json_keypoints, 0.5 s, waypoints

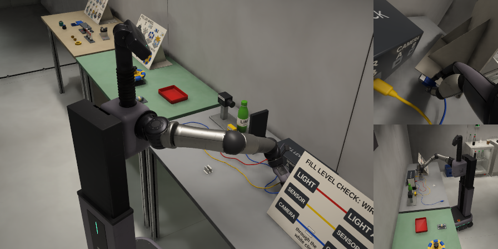R 459 -522 49, 19 -8 -98, -38 -93 0, 5, tips 13 26 104, 14 50 105, 6 38 53, -9 36 47. Base. Camera -745 -1107 1176, 60 59 -54, 70 -71 1
{"arm": {"points": [436.2, -512.6, 166.9, 463.5, -510.5, 49.3, 453.9, -534.1, 49.4], "thumb": [12.9, 25.9, 104.4], "index": [14.5, 50.1, 105.3], "middle": [5.6, 38.0, 52.9], "ring": [-8.7, 36.1, 46.9]}, "base": [0.0, 0.0, 0.000]}

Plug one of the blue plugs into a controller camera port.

{"arm": {"points": [441.4, -514.7, 166.6, 467.9, -515.3, 49.2, 460.4, -533.8, 49.2], "thumb": [13.9, 35.1, 101.4], "index": [14.4, 40.9, 102.2], "middle": [5.6, 38.0, 52.8], "ring": [-8.7, 36.2, 46.8]}}
